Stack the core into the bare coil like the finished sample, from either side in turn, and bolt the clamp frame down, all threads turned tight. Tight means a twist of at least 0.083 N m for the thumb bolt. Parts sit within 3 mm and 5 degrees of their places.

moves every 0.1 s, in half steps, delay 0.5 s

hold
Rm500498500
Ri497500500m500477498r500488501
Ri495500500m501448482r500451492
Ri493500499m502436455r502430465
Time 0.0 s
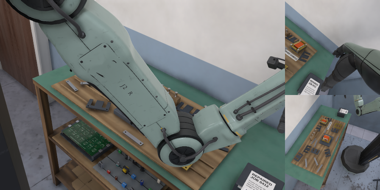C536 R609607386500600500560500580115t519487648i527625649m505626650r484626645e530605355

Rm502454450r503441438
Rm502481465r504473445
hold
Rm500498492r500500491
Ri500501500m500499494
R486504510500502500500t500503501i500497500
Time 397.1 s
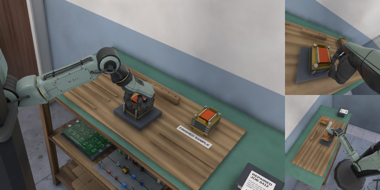C536 R512662449500600500598500522000t522544628i526569631m508554576r487552568e403629417

hold
R497500505
hold
hold
hold
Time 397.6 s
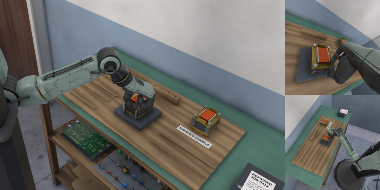C536 R512662449500600500598500522000t525543628i526569630m508554576r487552567e403629417

Rt505505498i500494497
Rt500499500i500499500
Ri500501500
Rt501499500
Rt502499500i500501500
Rt502498500i500501500
R499500502t502496500i500503500
Rt503496500
Rt503496501
Rt504497501
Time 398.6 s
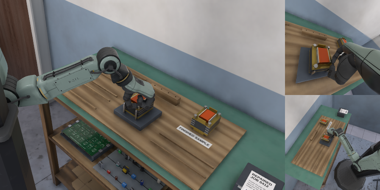C536 R512662450500600500598500521001t523542628i526571631m508554576r487552567e403629417

R497500505500490500500
R498498507500472500500
R500498506500458500500
R500498506499454498500t503500500
R499498504500456500500t503500500
R498502501500456500500
R500502500500466500500
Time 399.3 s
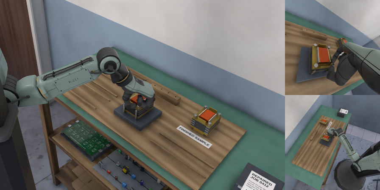C536 R511663450500600500597500524007t524537628i526573631m508554576r487552567e403629417

R498502501501484502500t499502500
Rt498502500i500498499
R494500502500500500500t498502500
Ri501498499
R496502501i501497499
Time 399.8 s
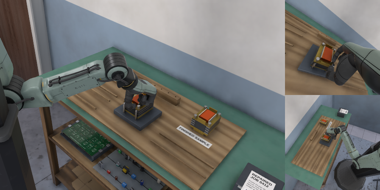C536 R512662450501600500579500562008t527537628i526574631m508554576r487552567e409628417

hold
R498502501
R498502499
Ri501497499
hold
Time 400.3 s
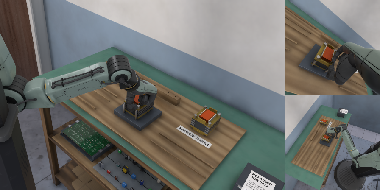C536 R512662450500600500574500567006t525539628i526574631m508554576r487552567e410628417

R498500501
Ri500497499
Rt497502501i497496500m500499514r500497513
Rt497504500i498495500
Rt498504500i499495500
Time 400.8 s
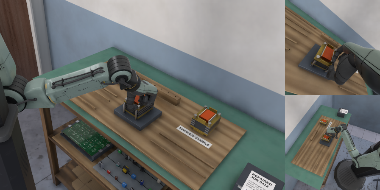C536 R512663450500600500574500567005t525539628i526573631m508554576r487552567e410628416

Rt499500500i500499500
Rt501505497i501494496m500500499r500500499
Rt501511494i502489493m500499496r500500496
hold
Rt500506497i501494497m500500496r500500496
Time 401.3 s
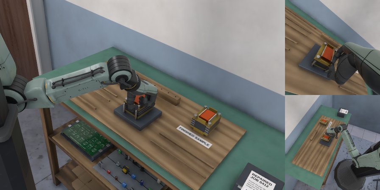C536 R512663450500600500574500567001t523541629i524570631m508552587r487549577e411628417

R500498500500508500500t500505498m500500496r500500497
R498498499500522500500m500500496r500500497
R498498499500530500500t501506497i502493496m500500496r500501497
R499500498500532500500i501493496m500500496r500501497
R498500499500534500500t502508496i502491495m500500496r500501497
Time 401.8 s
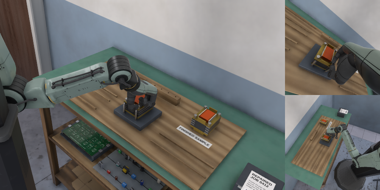C536 R512663450500600500574500567000t523543628i524569630m508552586r487549576e410628416

R498500499499534498500t502509496i502490495r500501497
R498500499499534498500t502511495i502489494m500501498
R498500499500534500500t503512494i502487493r500501498
R498500499500526500500t504514493i502486492m500502499
Rm500501499
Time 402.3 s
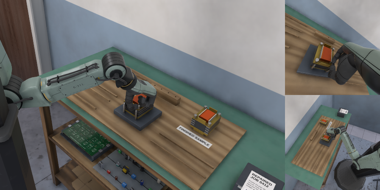C536 R512663450500600500586500551000t522543628i525569630m508552580r487550571e407629417

hold
Rt503512494i499487492r500501500
Rt503507497i498491495m500500499r500501499
Rt504509496i500490494
Rt505511495i502489494
